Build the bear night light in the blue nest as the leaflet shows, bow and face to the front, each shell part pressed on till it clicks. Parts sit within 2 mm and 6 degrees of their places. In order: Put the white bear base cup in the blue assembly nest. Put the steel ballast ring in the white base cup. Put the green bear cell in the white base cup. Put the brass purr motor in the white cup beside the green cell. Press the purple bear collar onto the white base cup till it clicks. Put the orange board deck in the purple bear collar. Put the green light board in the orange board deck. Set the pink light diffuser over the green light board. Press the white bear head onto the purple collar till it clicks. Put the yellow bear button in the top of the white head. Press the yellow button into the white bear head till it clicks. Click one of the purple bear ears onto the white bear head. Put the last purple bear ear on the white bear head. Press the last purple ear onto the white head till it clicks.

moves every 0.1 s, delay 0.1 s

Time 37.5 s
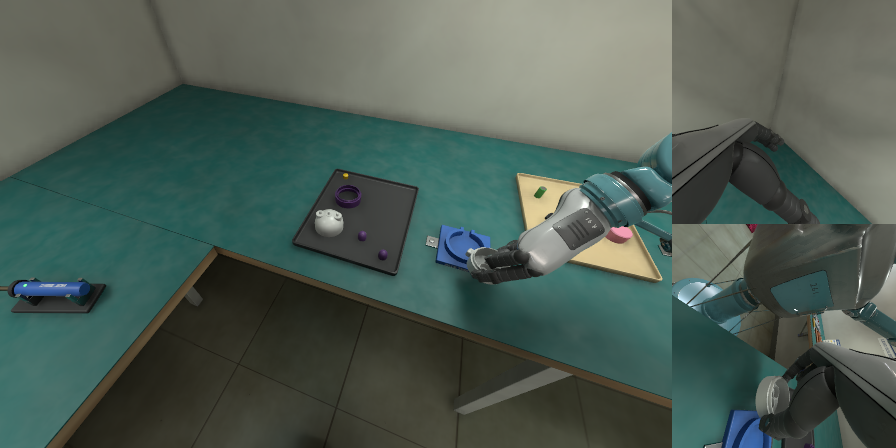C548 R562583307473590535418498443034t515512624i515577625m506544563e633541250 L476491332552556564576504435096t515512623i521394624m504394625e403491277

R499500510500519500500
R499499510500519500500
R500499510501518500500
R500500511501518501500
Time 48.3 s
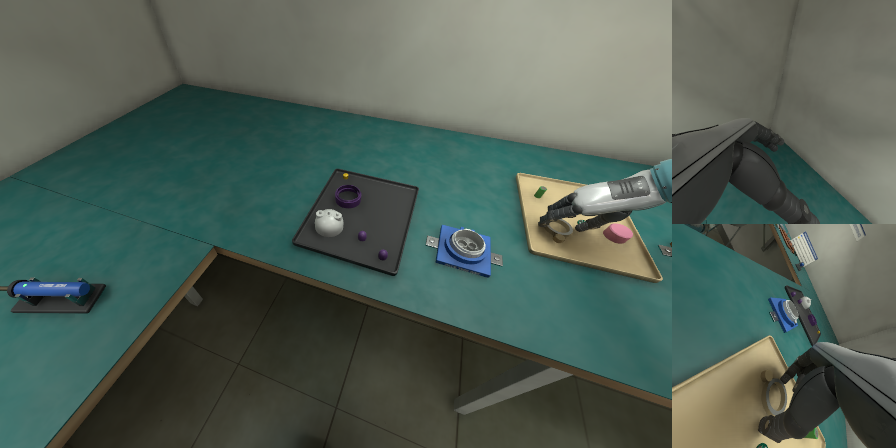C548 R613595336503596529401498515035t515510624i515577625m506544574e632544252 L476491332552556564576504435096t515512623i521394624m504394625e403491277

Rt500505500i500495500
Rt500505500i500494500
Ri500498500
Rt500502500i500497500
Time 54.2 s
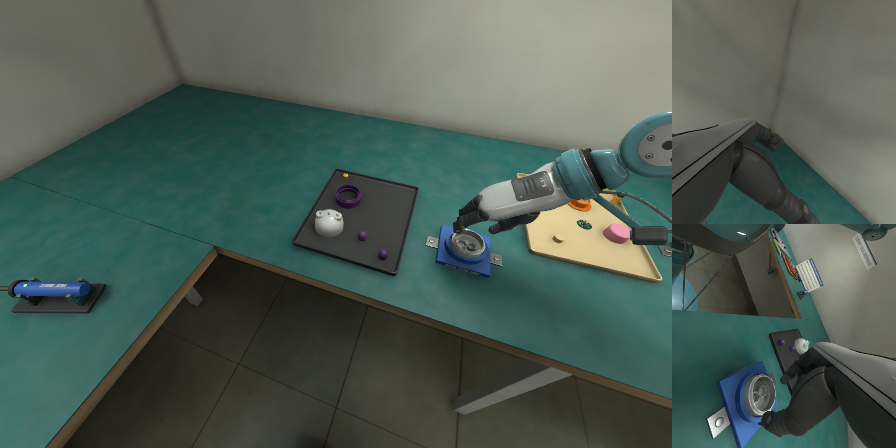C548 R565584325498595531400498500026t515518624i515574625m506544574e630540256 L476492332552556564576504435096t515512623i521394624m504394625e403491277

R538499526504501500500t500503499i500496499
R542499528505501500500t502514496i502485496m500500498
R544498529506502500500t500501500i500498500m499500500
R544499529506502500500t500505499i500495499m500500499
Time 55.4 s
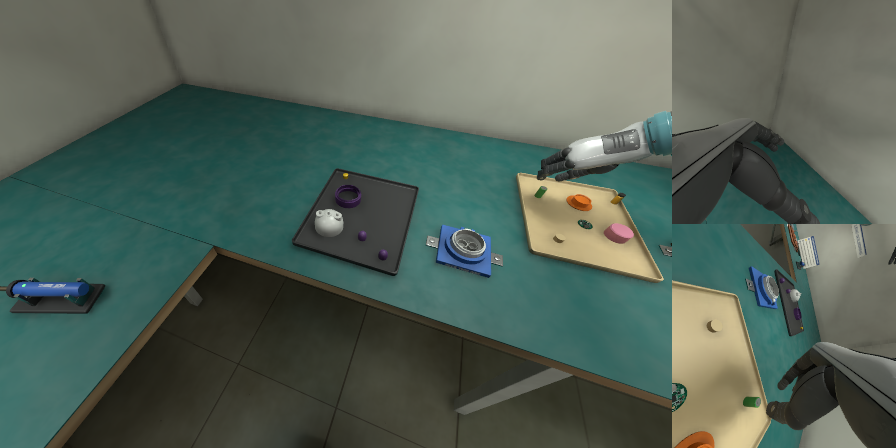C548 R613584358500587549400497505012t515528624i516565625m506544574e622541269 L476491332552556564576504435096t515512623i521394624m504394625e403491277

R502511502
hold
hold
hold
hold
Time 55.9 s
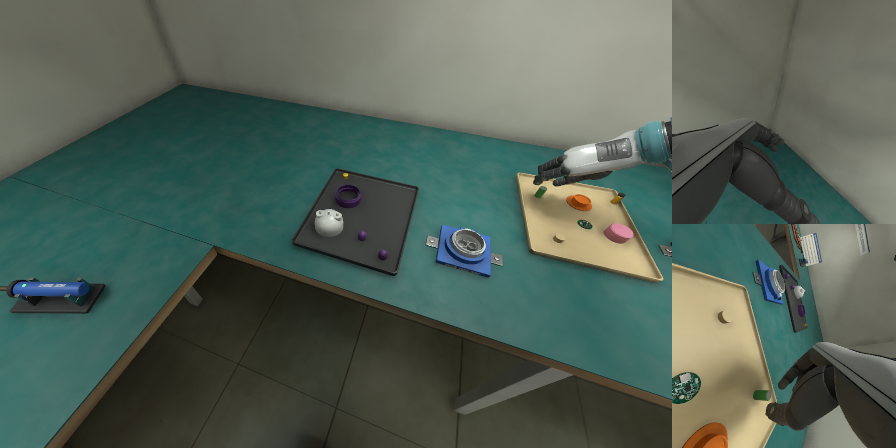C548 R614587359501587549400498505013t515527624i515566625m506544574e620543271 L476491332552556564576504435096t515512623i521394624m504394625e403491277

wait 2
R500504500
R501509500
R500511500
R500509500
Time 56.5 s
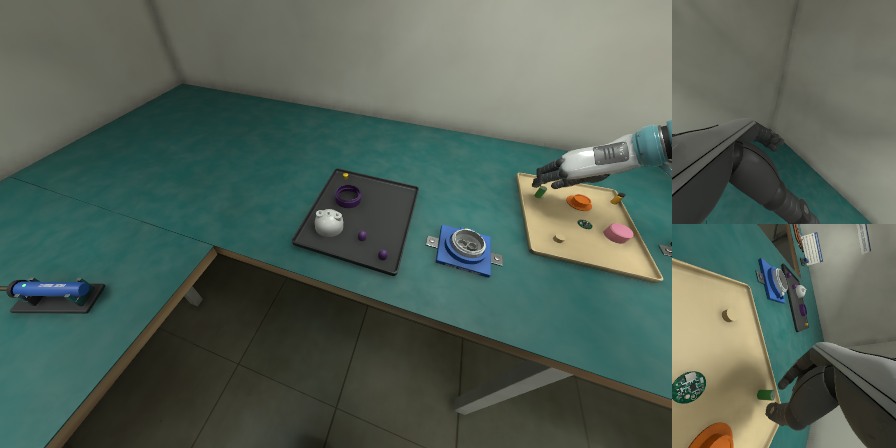C548 R615590359501587549400498505013t515527624i515566625m506544574e619544271 L476491332552556564576504435096t515512623i521394624m504394625e403491277

R500505500
R500502500
hold
hold
Rt500502500i500498500
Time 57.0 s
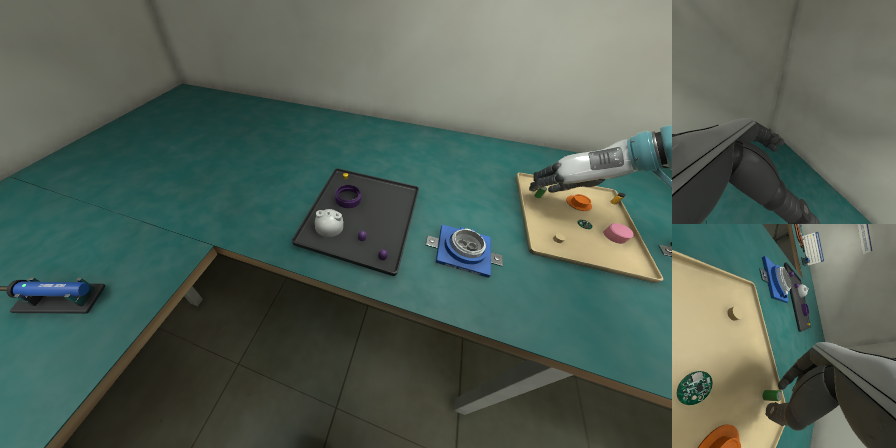C548 R615592359501587549400498505013t515527624i515566625m506544574e619545271 L476491332552556564576504435096t515512623i521394624m504394625e403491277

Rt500505500i500495500
hold
Rt500504500i500495500
Rt500503500i501495500
Rt500503500i501495500
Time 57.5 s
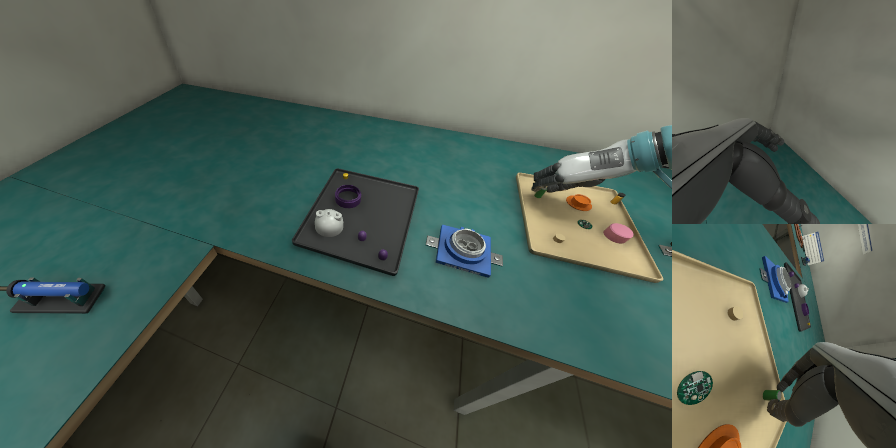C548 R615592359501587549400498505006t515532624i515561625m506544574e619545271 L476491332552556564576504435096t515512623i521394624m504394625e403491277

Rt500503500i501495500
Rt500501499i500498499
Rt500505499i500495498m500500498
Rt501509497i501491496m500500497
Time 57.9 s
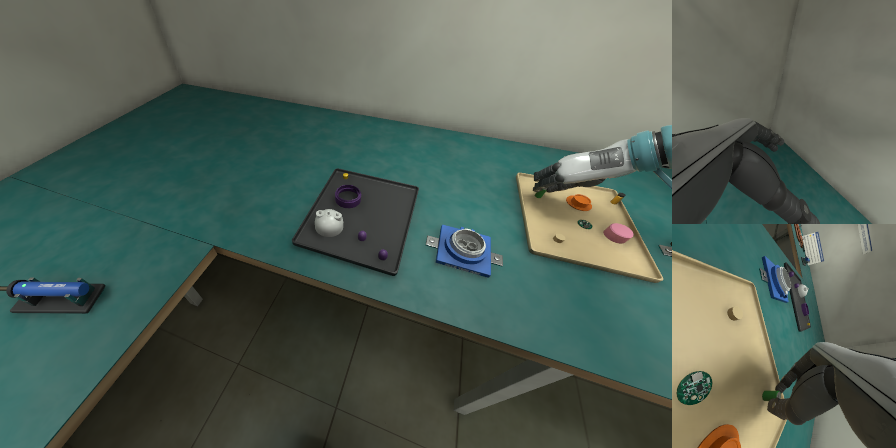C548 R615592359501587549400498505004t515532624i516559626m506544574e619545271 L476491332552556564576504435096t515512623i521394624m504394625e403491277

R500498500i501492497
R498490499i501492497m500500497
R496482497i501492498m500500497
R492481494500498500500m500500497
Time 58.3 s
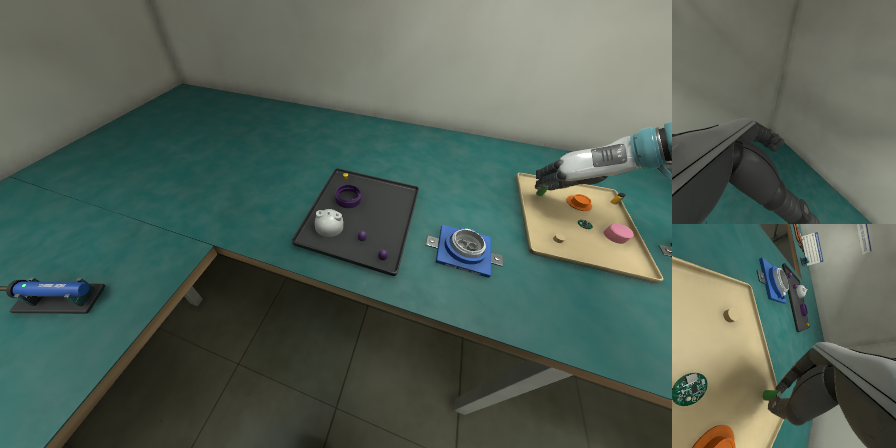C548 R614589359501587549400498505002t516534624i516558625m506544571e620545270 L476491332552556564576504435096t515512623i521394624m504394625e403491277

R487486491500494500500m500500497
R481491487500490500500
R477494483500487501500m500500497
R470496479500484501500e507498491
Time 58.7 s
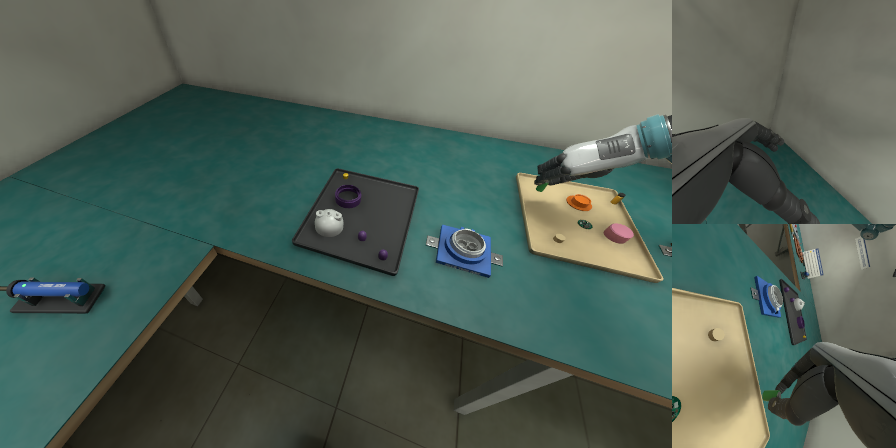C548 R607583354496587549400498495002t516534624i516558626m506544568e623543267 L476491332552556564576504435096t515512623i521394624m504394625e403491277

R464496476500482500500e507496490
R460496474500481500500t500508498m500500497
R460496473499481500500
R461496473499481500500
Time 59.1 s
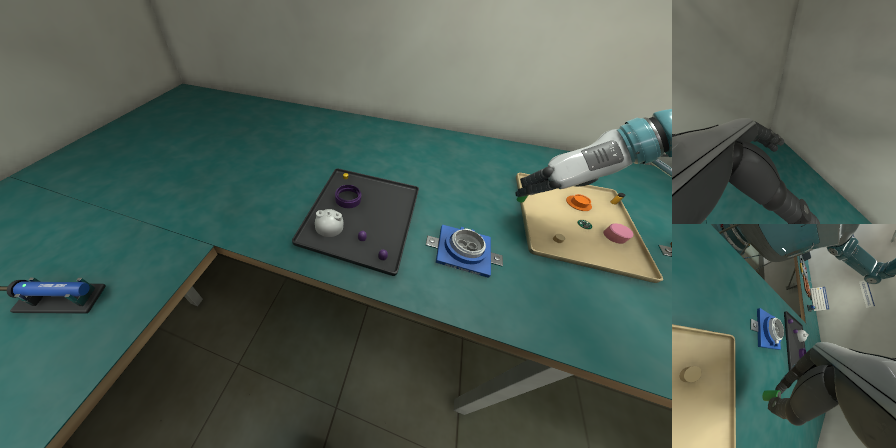C548 R591582344483587546405498469002t516534624i516558626m507544565e626542263 L476491332552556564576504435096t515512623i521394624m504394625e403491277

R461496474500481501500
R461496474500481501500
R462496475499482500500
R467497478499483500500e495498507
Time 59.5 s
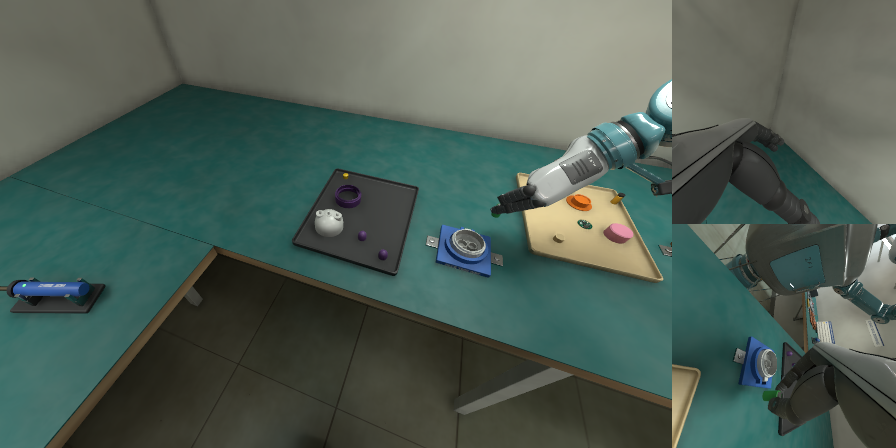C548 R574580332471587540417498444002t515534624i516558626m507544563e626543263 L476491332552556564576504435096t515512623i521394624m504394625e403491277

R473498482500486501500
R479501487500489501500
R485507491500493500500
R491513495500496500500
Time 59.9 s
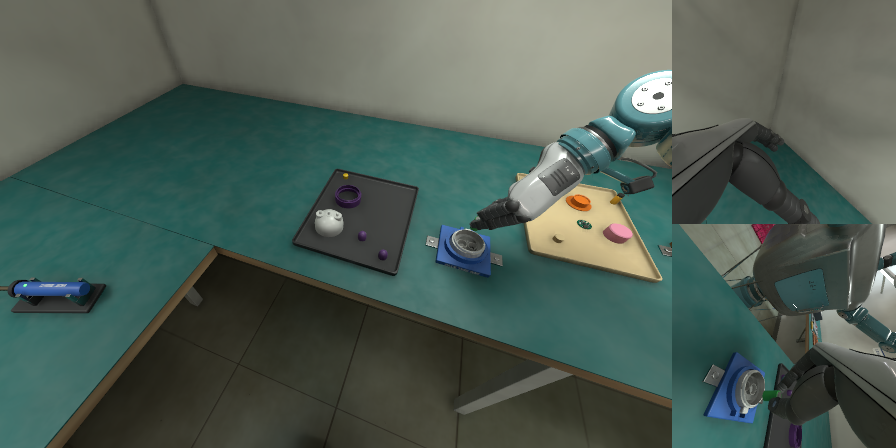C548 R563580325464587533429498430002t515534624i516558626m507544563e624543265 L476491332552556564576504435096t515512623i521394624m504394625e403491277

R495515497
R498510498
hold
hold
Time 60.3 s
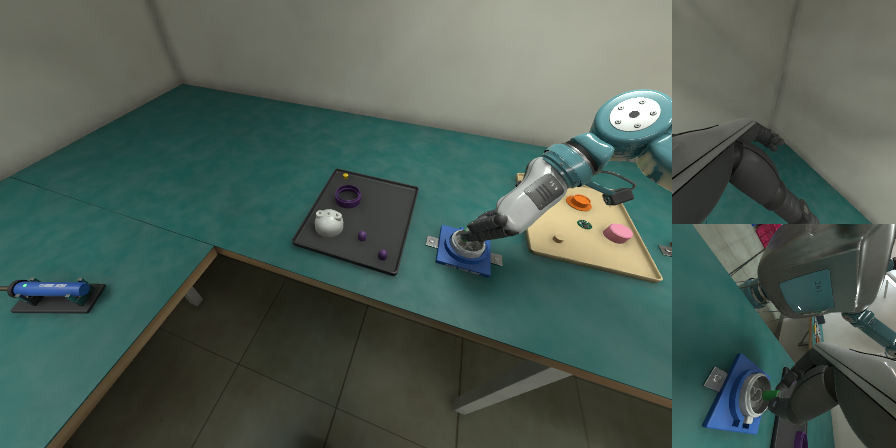C548 R561585324463587533431498428002t515534624i516558626m507544563e624545265 L476491332552556564576504435096t515512623i521394624m504394625e403491277

hold
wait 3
R500504501498500500500
R500508501497500501500
R500511500
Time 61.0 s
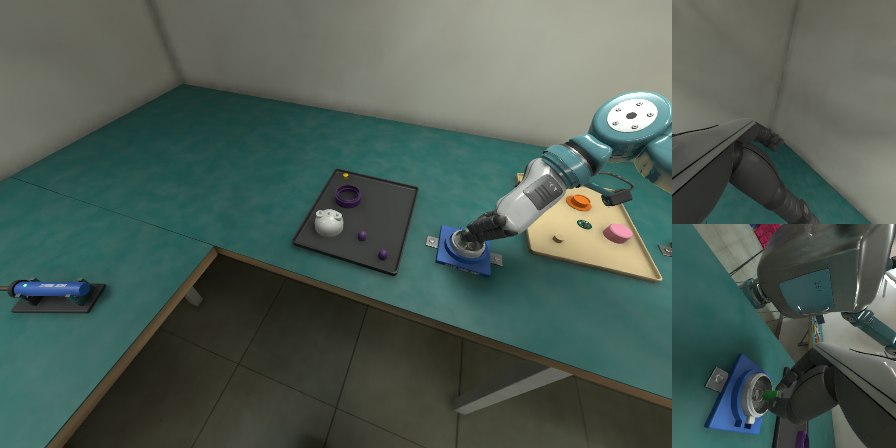C548 R561586324463588531431496428002t515534624i516558626m507544563e623546266 L476491332552556564576504435096t515512623i521394624m504394625e403491277

R501510500
R501507500
hold
R500500500
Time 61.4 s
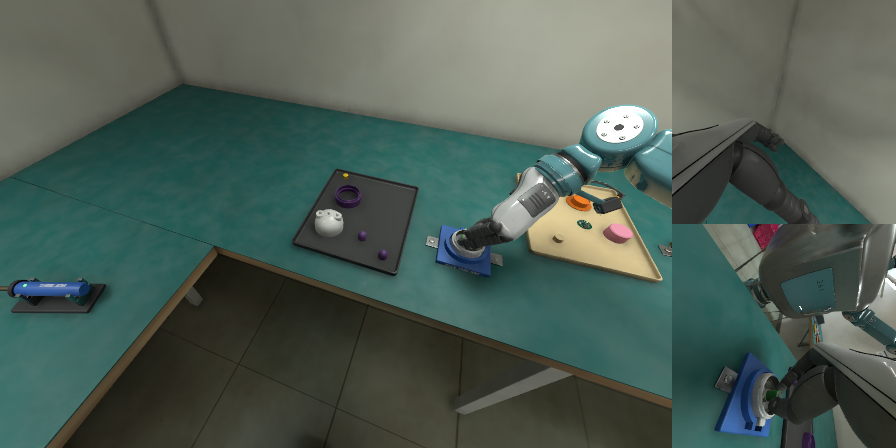C548 R561589324462588530431495428002t515534624i516558626m507544563e623548266 L476491332552556564576504435096t515512623i521394624m504394625e403491277

hold
hold
R500499500t500504499i501495499
R500498500t500501500i500499500
Rt500499500i500501500
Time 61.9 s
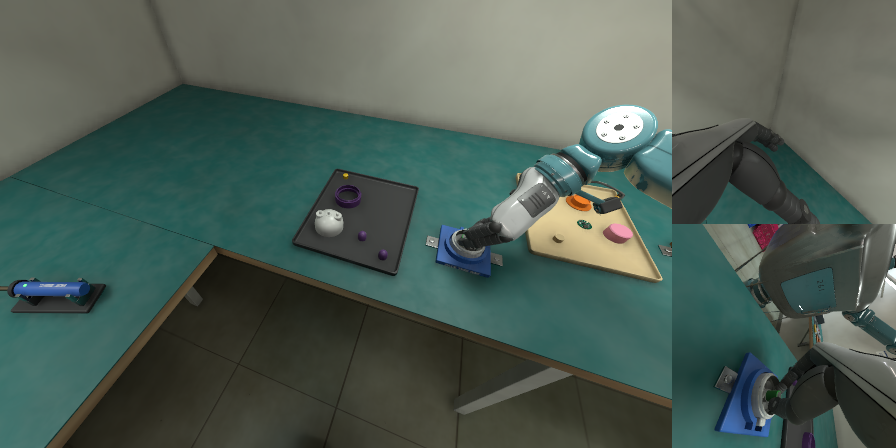C548 R561589324463588530431495428002t515534624i516558626m507544563e623548266 L476491332552556564576504435096t515512623i521394624m504394625e403491277

Rt500498500i500502500
Rt500498500
R500499500t500497500i499503500
hold
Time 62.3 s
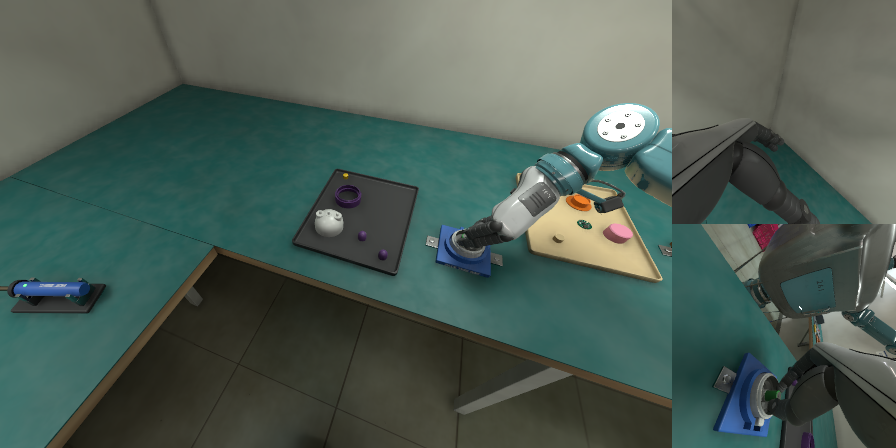C548 R561589324463588530431495428005t515532624i516560626m507544563e623547266 L476491332552556564576504435096t515512623i521394624m504394625e403491277

R500497500t500499500i499503500m500500502
R500493500
R500489500
R500492500m500500502
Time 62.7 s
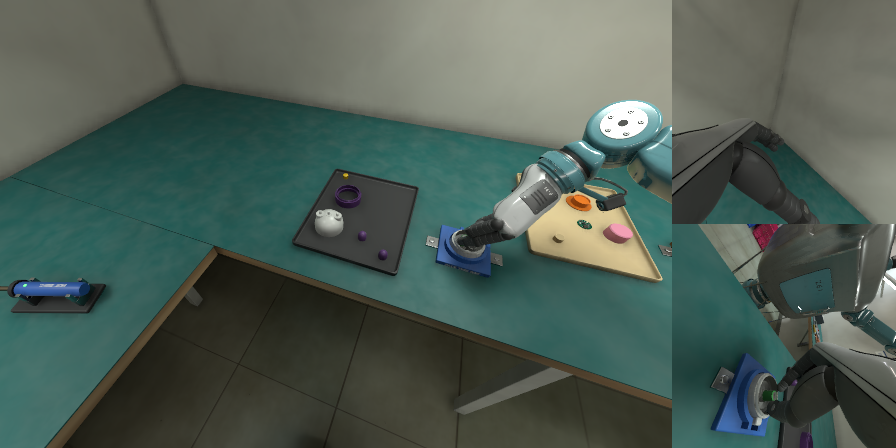C548 R561587324463588530431495428009t515530624i515563626m507544565e623547266 L476491332552556564576504435096t515512623i521394624m504394625e403491277

Rm500499507
hold
hold
hold
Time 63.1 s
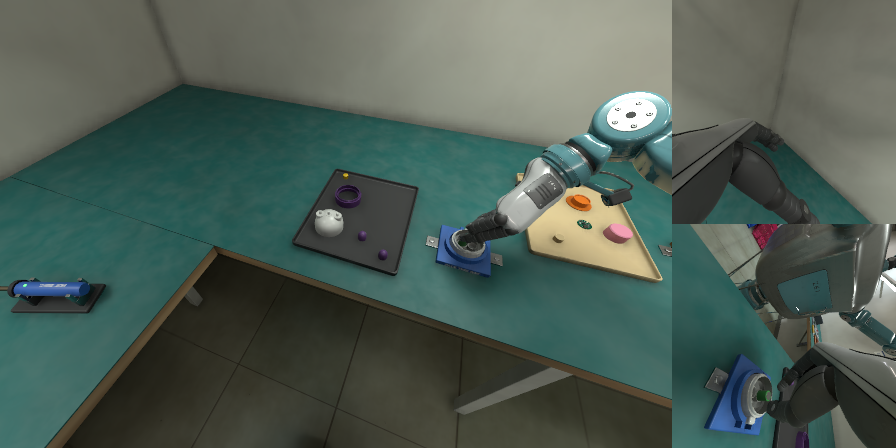C548 R562585324463588530431495428008t515530624i515564626m507543570e623546266 L476491332552556564576504435096t515512623i521394624m504394625e403491277

R503494501500501500500t500501500i500499499m500500502
R507489503500502500500e503492498
R511491504500506499500
R515497505499511499500m499501501
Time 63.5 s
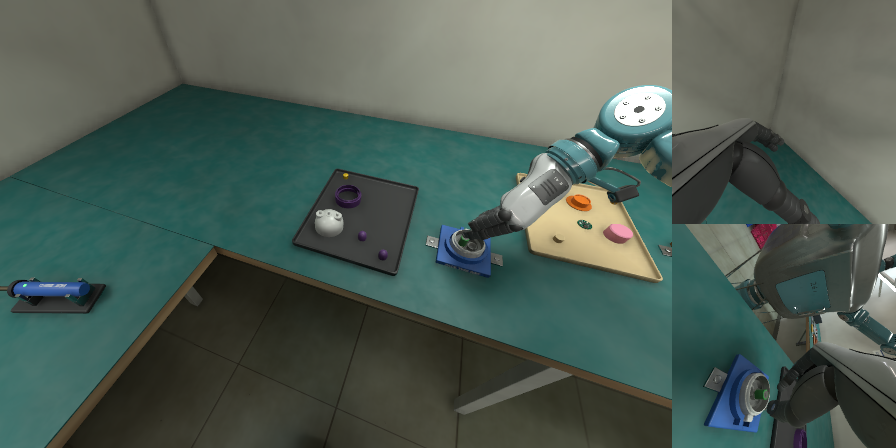C548 R563583324463588531430495429007t515531624i515563625m507543573e624545266 L476491332552556564576504435096t515512623i521394624m504394625e403491277

R522499506499515499500
R528499509499517499500
R531499510498518499500
R532499511498519499500
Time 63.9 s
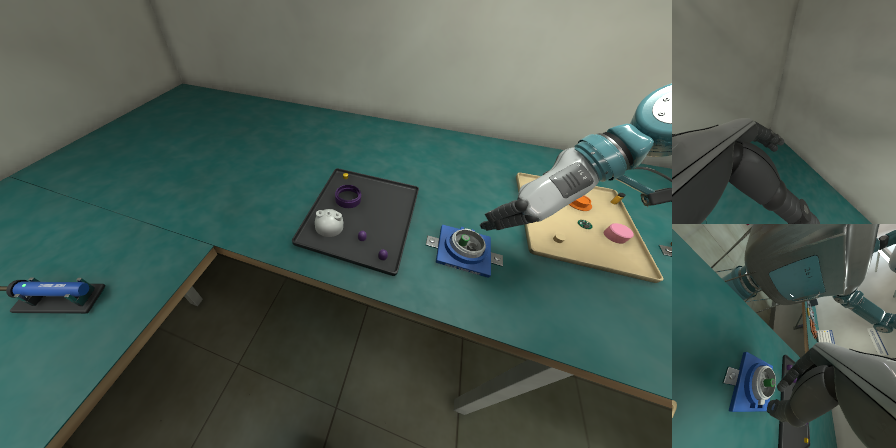C548 R572582327471589536417496445007t515531624i515563625m506544574e627543261 L476491332552556564576504435096t515512623i521394624m504394625e403491277

R532499511499519499500
R532499510499519499500e507495488
R531499510498519499500e506493489
R531499511498519499500
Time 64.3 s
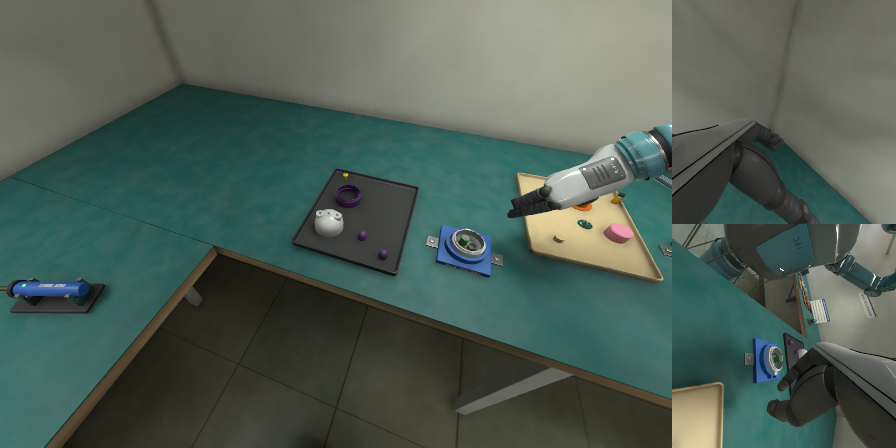C548 R586581332483590540405495470007t515531624i515563625m506544574e631542255 L476491332552556564576504435096t515512623i521394624m504394625e403491277

R532500511498519499500
R532499511498519499500
R532498511498519500500
R531499512499519500500
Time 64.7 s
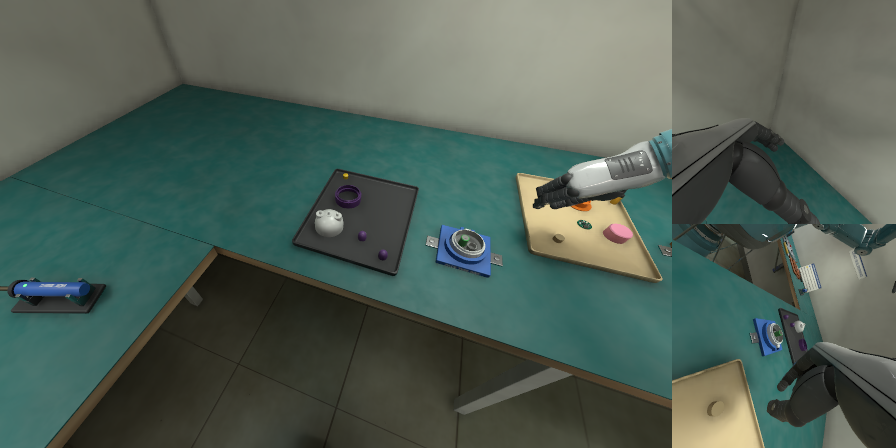C548 R600581337496591540400496498007t515531624i515563625m506544574e632541252 L476492332552556564576504435096t515512623i521394624m504394625e403491277

R531499512499519500500
R532499511498519500500
R532499511498519500500
R532499512498519500500
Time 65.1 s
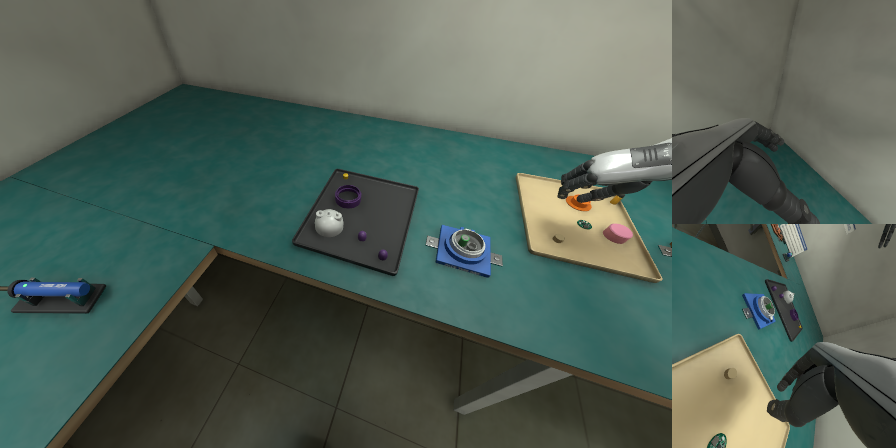C548 R614581342506593537404496526007t515531624i515563625m506544574e633540250 L476492332552556564576504435096t515512623i521394624m504394625e403491277

R532499512498518500500e498496504
R532499512499518500500e498495505
R532499512499519500500e498495507
R532499512498519501500
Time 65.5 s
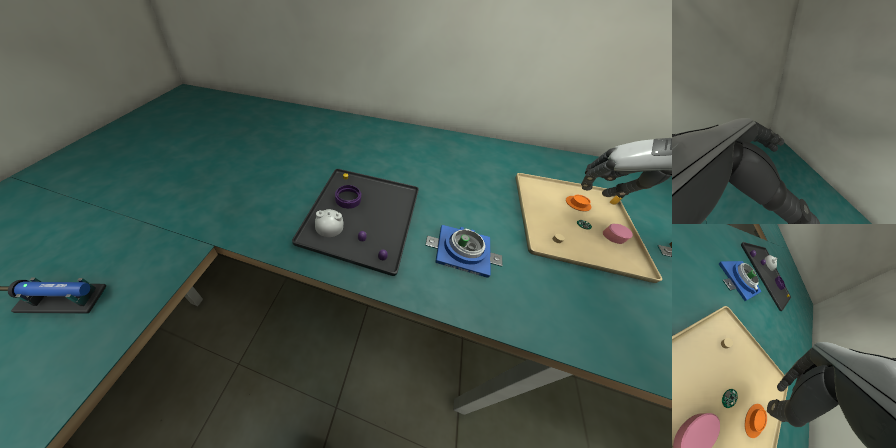C548 R629581347515594532414496552007t515531624i515563625m506544574e632539252 L476492332552556564576504435096t515512623i521394624m504394625e403491277

R532499512499519501500
R531499512499519501500
R526499510499519501500
R520501509499517501500
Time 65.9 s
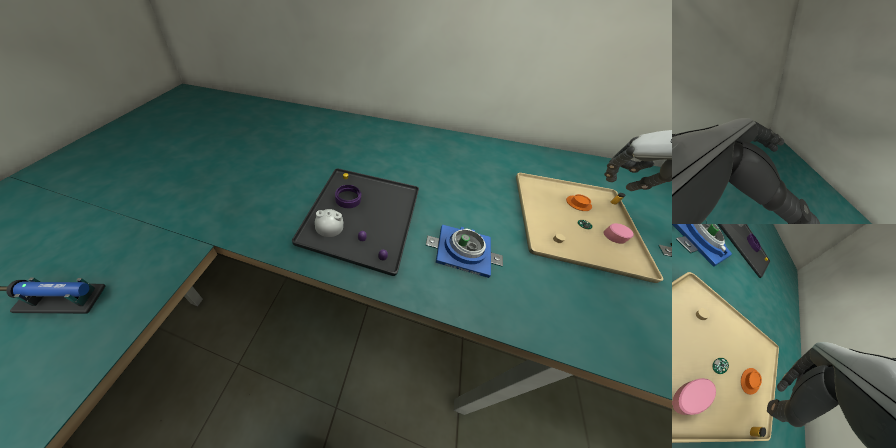C548 R642580351521595524432496574007t515531624i515563625m506544574e630538257 L476491332552556564576504435096t515512623i521394624m504394625e403491277

R518506507499512500500
R516512506499507500500
R512517504
R506518502
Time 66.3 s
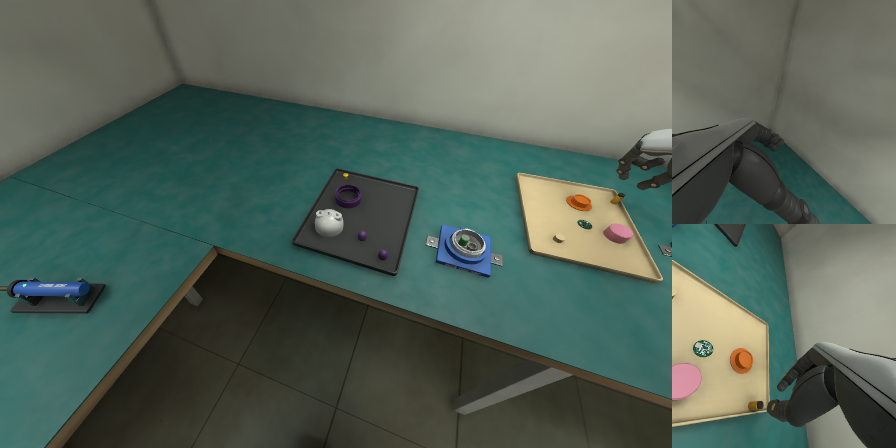C548 R651582354524595518447497585007t515531624i515563625m506544574e627538261 L476491332552556564576504435096t515512623i521394624m504394625e403491277

R502512501
hold
hold
hold
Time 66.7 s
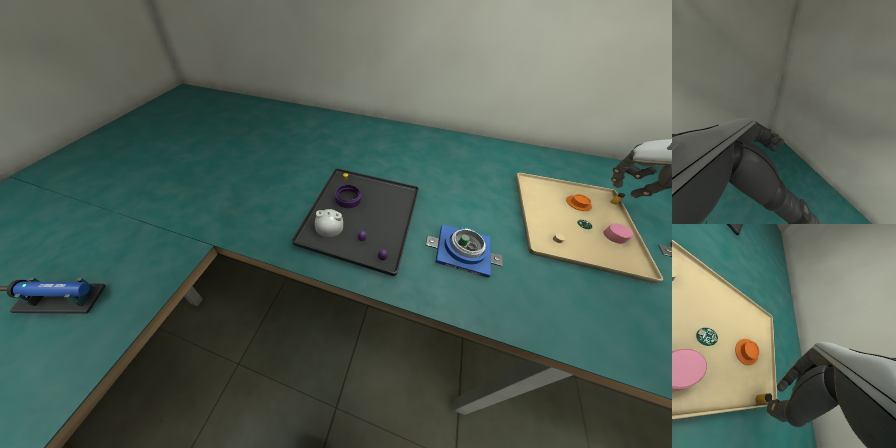C548 R652587355524595518448497585007t515531624i515563625m506544574e626540263 L476491332552556564576504435096t515512623i521394624m504394625e403491277

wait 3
R500505499
R501510498
R501513499
R500511500
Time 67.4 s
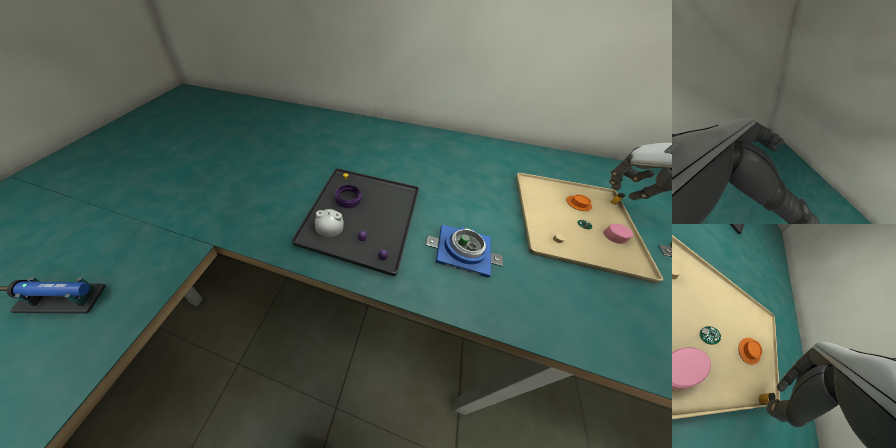C548 R652590354524595518448497585007t515531624i515563625m506544574e626541263 L476491332552556564576504435096t515512623i521394624m504394625e403491277

hold
R500502500
hold
R500500500
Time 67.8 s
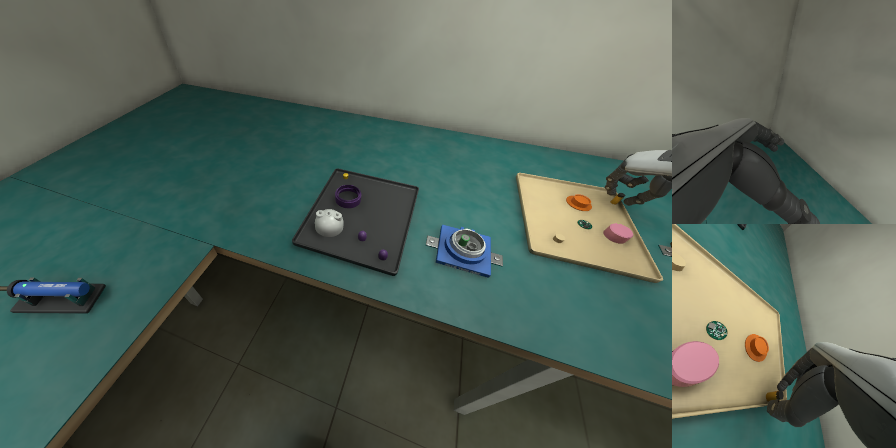C548 R652593354524595518448497585007t515531624i515563625m506544574e626543263 L476491332552556564576504435096t515512623i521394624m504394625e403491277

Rt500502500i500498500
Rt500504500i500496500
Rt500504500
Rt500504500i501496500
Rt500504500i501496500
Rt499500500i500499500
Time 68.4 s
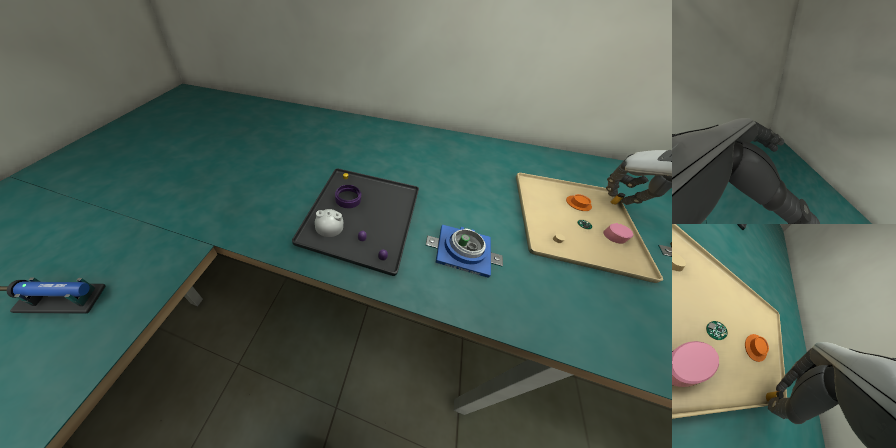C548 R652592354524595518448497585002t515534624i516560625m506544574e626543263 L476491332552556564576504435096t515512623i521394624m504394625e403491277

Rt500504499i500496499m500500499
Rt501508497i501493497m501500497
R500499500t501509497i501492497
R498491499t501510497i501491497m500500497
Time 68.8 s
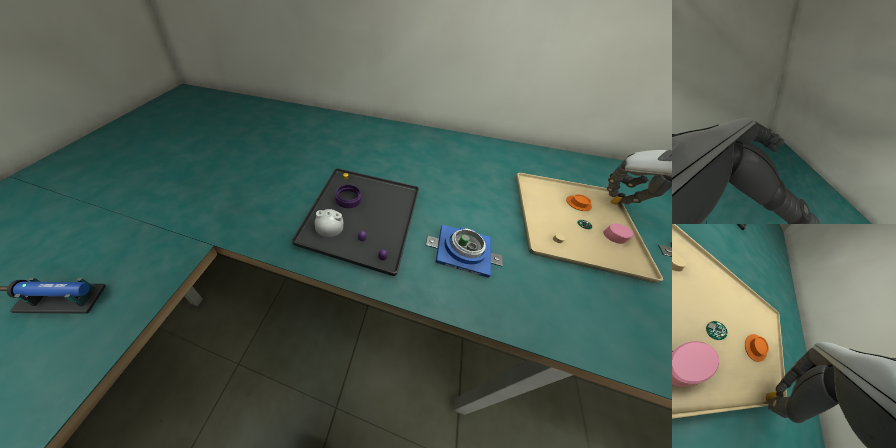C548 R652592354524595518448497585001t515535624i516558625m506544573e626543263 L476491332552556564576504435096t515512623i521394624m504394625e403491277

R496482498m500500497
R490481496500502500500m500500497e509488487
R483485495500503500500m500500497
R473490491500505500500
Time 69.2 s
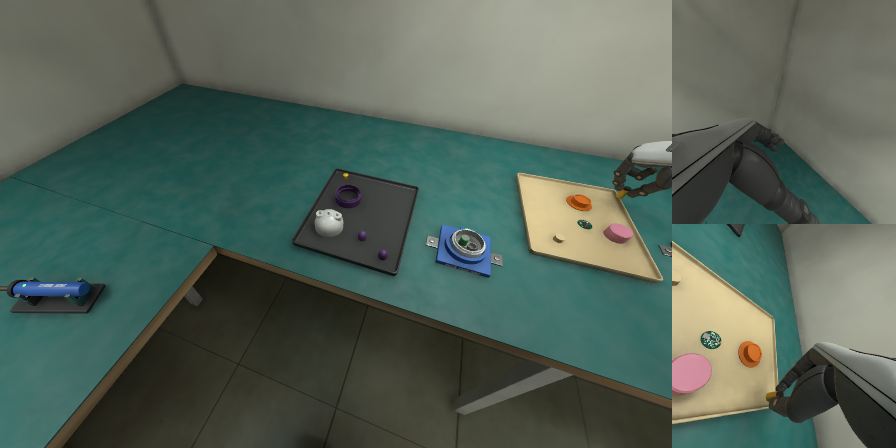C548 R650587354525595518449497586000t515536624i516558625m506544569e628540260 L476491332552556564576504435096t515512623i521394624m504394625e403491277

R465495488500508500500m500500497
R457496485501509500500
R451496483500510501500
R449496483500510501500m500500497
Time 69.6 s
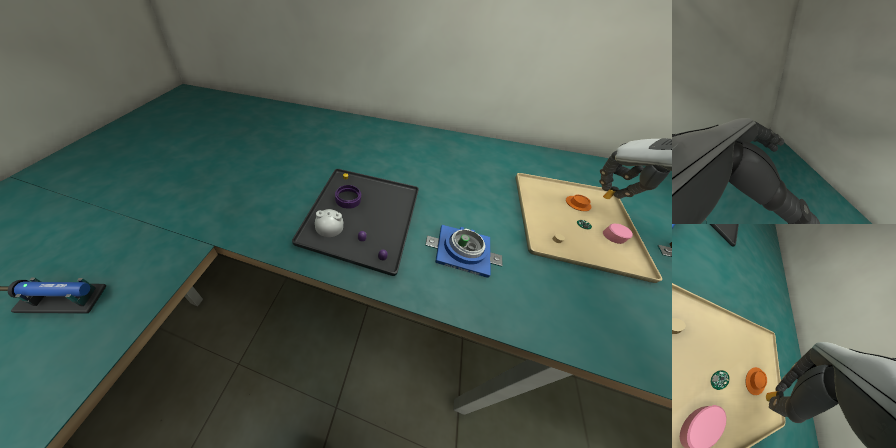C548 R637584349527595516458497591000t515536624i516558625m507544566e634537249 L476492333552556564576504435096t515512623i521394624m504394625e403491277

R449496483500510501500
R449496483500511501500e500495500
R449496483500511501500e498494506
R449496483500510501500
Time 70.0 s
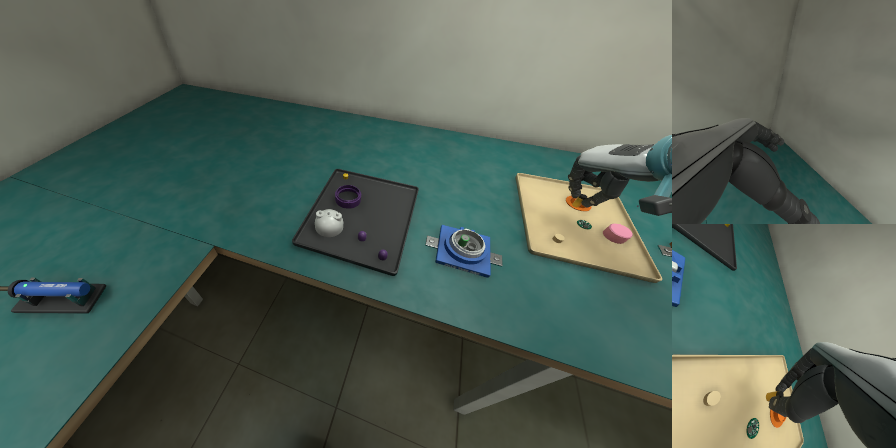C548 R615582341529595512472497596000t515536624i516558625m507544564e635535246 L476492332552556564576504435096t515512623i521394624m504394625e403491277

R450496483499510501500
R450496483499511501500
R450496483500511500500
R450496483500510500500
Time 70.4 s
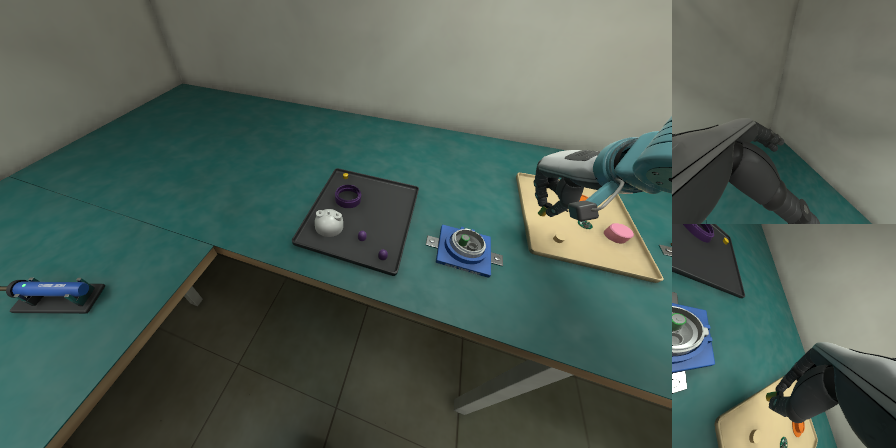C548 R594580333530595507487497599000t515536624i516558625m507544563e632534252 L476491332552556564576504435096t515512623i521394624m504394625e403491277

R451496483499510500500e477493536
R458497485499510501500
R466499488500509500500
R475506491500506500500
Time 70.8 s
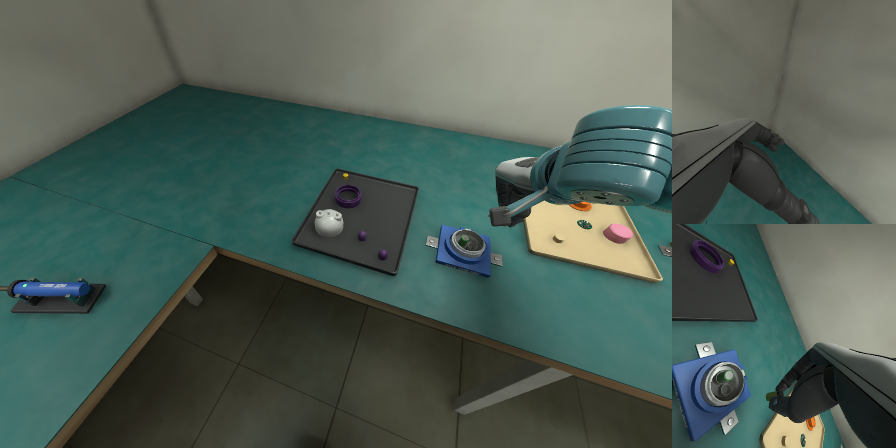C548 R574578326531595503502497600000t515536624i516558625m507544563e624532266 L476491332552556564576504435096t515512623i521394624m504394625e403491277

R480512494499503500500
R488516496
R495517498
R499511499
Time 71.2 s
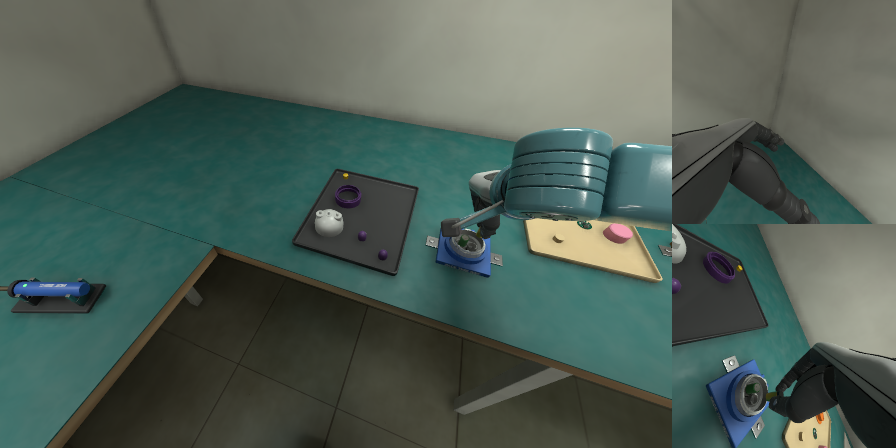C548 R565583323531595500508497600000t515536624i516558625m507544563e617534274 L476492332552556564576504435096t515512623i521394624m504394625e403491277

R500504500
hold
hold
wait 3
R500504499501500501500t502509497m500501499
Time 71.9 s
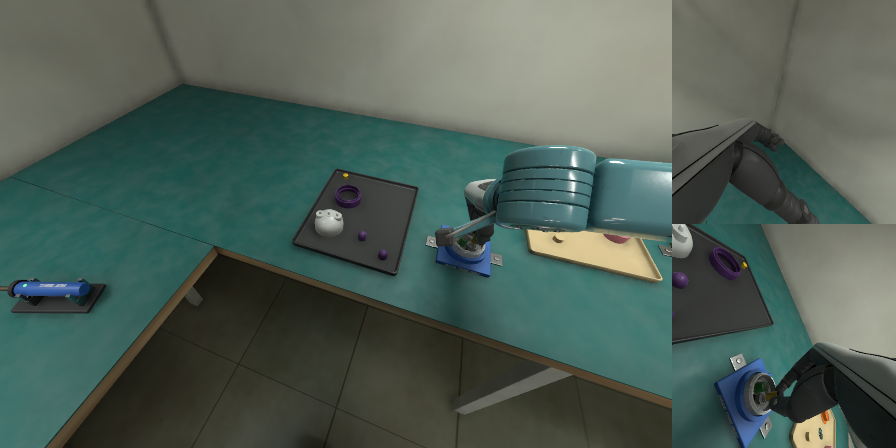C548 R565586323531595500508497600000t515536624i516558625m507544563e617536274 L476491332552556564576504435096t515512623i521394624m504394625e403491277

R500508499502500501500
R500510499502500501500
R500510500e500502500
hold
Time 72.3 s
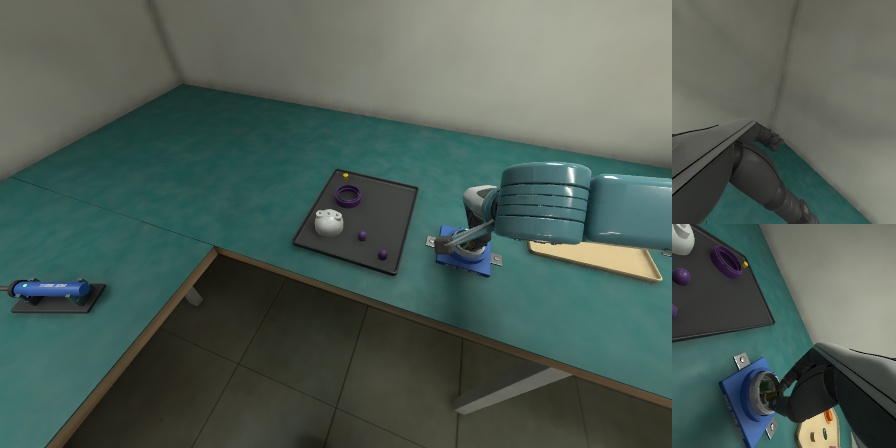C548 R565589323530596502508495600000t516536624i516558625m507545563e618537273 L476491332552556564576504435096t515512623i521394624m504394625e403491277

R500502500
hold
hold
hold
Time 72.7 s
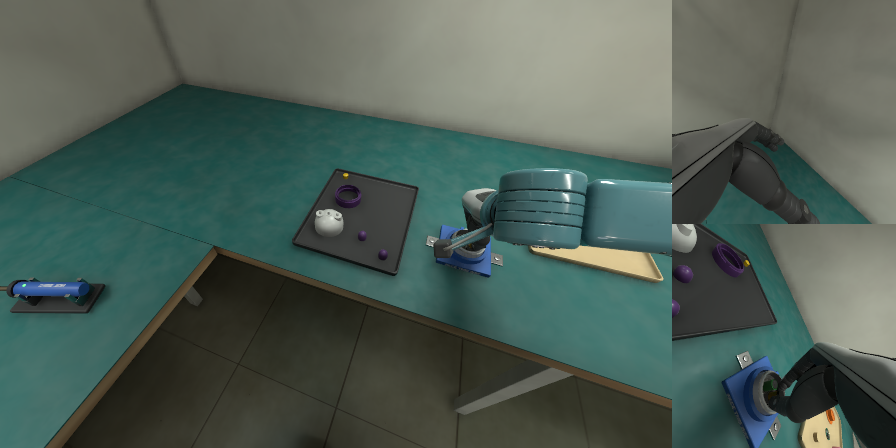C548 R565590323529596502508495600000t516536624i516558625m507545563e618537273 L476491332552556564576504435096t515512623i521394624m504394625e403491277

R500500500t501504499i501496499
R500499500t500499500i500499500
Ri500501500
Rt500498500i500501500
Rt500498500i500502500
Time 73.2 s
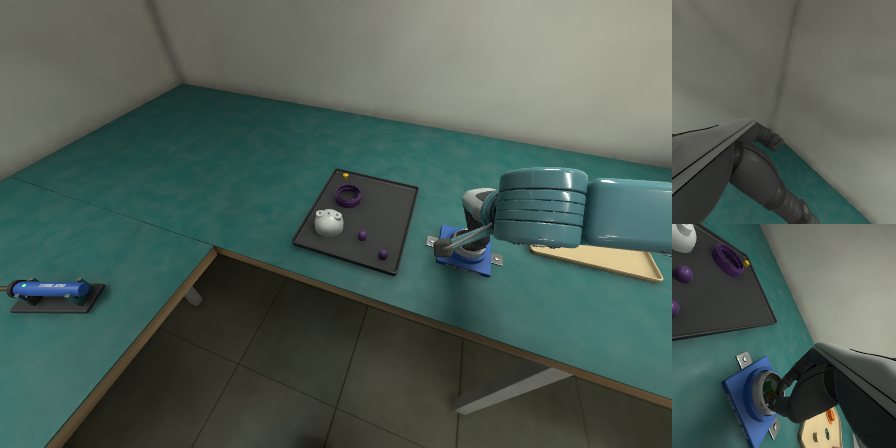C548 R565589323529596502508495600002t516536624i516559626m507545563e618537273 L476491332552556564576504435096t515512623i521394624m504394625e403491277

R500499500t500497500
Ri500502499
R500498500t500497500i500501499
R501495500
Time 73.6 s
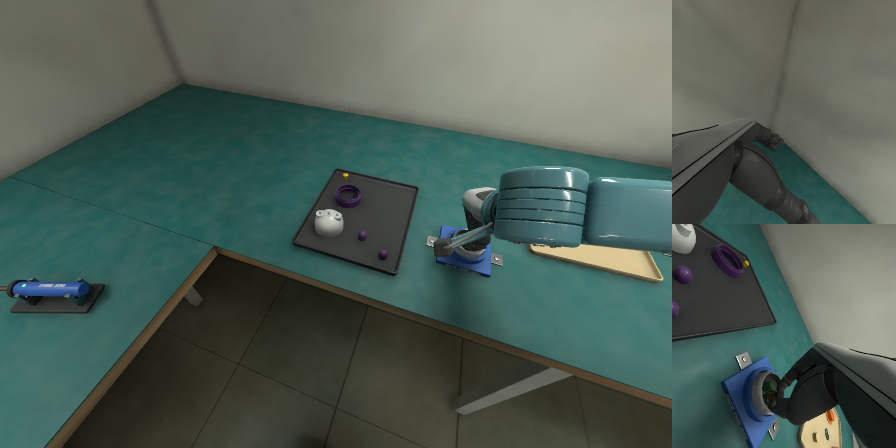C548 R565589323529596502508495600004t516534624i516561626m507545563e618537273 L476491332552556564576504435096t515512623i521394624m504394625e403491277

R501492500t499497500
R500491500m500500502
R500492500t499499501m500497504
R500495500m500500505
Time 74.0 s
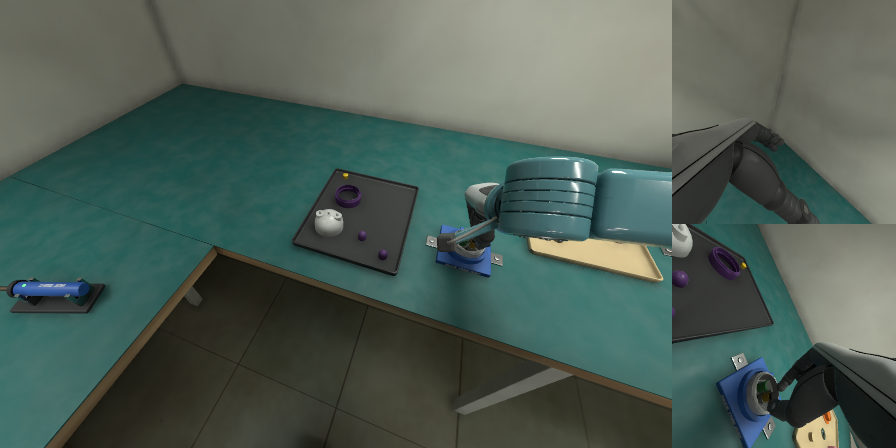C548 R565586323529596502508495600007t516531624i516562625m507545563e618536273 L476491332552556564576504435096t515512623i521394624m504394625e403491277

Rm500499508
hold
Ri499500501m500500505
hold
